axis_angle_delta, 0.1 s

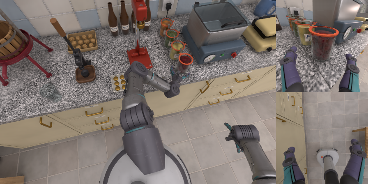R 417 63 127, 37 1 -93, 3 -100 0, 83, tips 0 -59 91, 8 58 92, -8 58 91. L 347 471 79, 62 75 -20, 77 -64 0, 83, tips 0 53 94, 8 -53 94, -8 -54 94. Camera -5 62 763, 10 44 -89, 97 -23 0

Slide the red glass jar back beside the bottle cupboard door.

right position: 0.0 0.0 0.0; thumb: 0.0 0.0 0.1; index: 0.0 -0.1 0.0; middle: 0.0 0.0 0.0
left position: 1.6 1.9 -1.6; rotation: 0.83 -0.56 0.00 4.3; thumb: 0.0 0.0 0.0; index: 0.0 0.1 0.0; middle: 0.0 0.0 0.0
